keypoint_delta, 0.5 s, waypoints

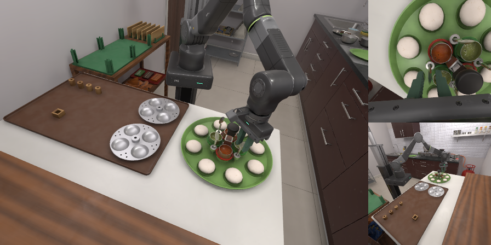R 238 456 412, 0 100 0, -43 0 90, 22. Base. Camera 552, 7 67 74, 100 -10 0

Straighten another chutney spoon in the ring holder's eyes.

R502442504492501496509501502 B500500500
